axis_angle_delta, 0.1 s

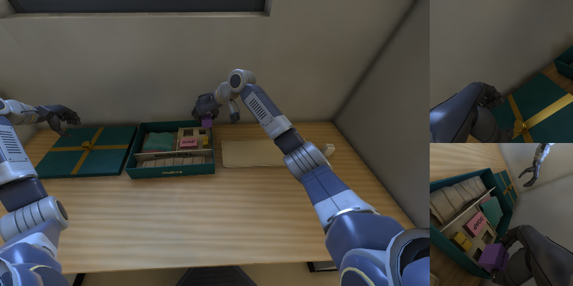R 651 5 978, 42 2 -91, -4 100 0, 40, tips 14 18 124, 23 73 125, 6 73 125, -10 43 56, -22 42 51. L 598 518 993, 13 0 -99, -99 1 -13, 50, tips 15 -14 124, 21 -79 125, 4 -79 125, -13 -79 122, -27 -82 109. Base. Camera 114 -3 1414, 67 -4 -74, -5 -100 0

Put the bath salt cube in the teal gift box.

right position: 1.0 4.5 -0.2; rotation: -0.05 -0.65 -0.76 0.6; gripper: 2.5; thumb: 0.1 0.9 -0.1; index: 0.0 -0.5 -0.1; middle: 0.0 -0.4 -0.1; ring: 0.0 0.0 0.0; little: 0.0 0.0 0.0
left position: 0.0 0.0 0.0; gripper: 5.0; thumb: 0.0 0.0 0.0; index: 0.0 0.0 0.0; middle: 0.0 -0.1 -0.1; ring: 0.0 0.0 0.0; little: 0.0 0.0 0.0
base: 0.0 0.0 0.0
